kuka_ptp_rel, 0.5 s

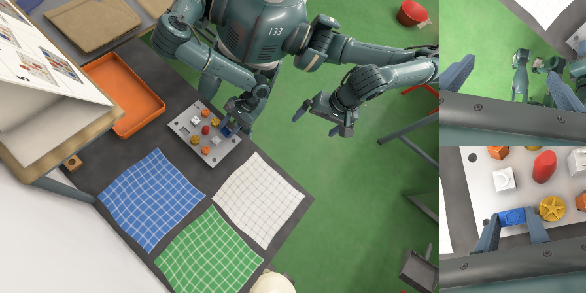R joints 109 -3 -109 109 -100 87 136, 381 34 42, 46 -21 -86, -42 -91 0, 37. L joints 150 58 -123 114 -56 97 -131, 356 270 237, 0 0 -100, 0 -100 0, 110. Torso joints 253. Base. Camera 769 12 800, -39 2 -92, -33 93 16

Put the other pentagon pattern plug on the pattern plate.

R: PTP_REL {A1 0.70, A2 0.44, A3 0.82, A4 0.33, A5 0.78, A6 0.50, A7 -0.40}
R: GRIP(41.9)
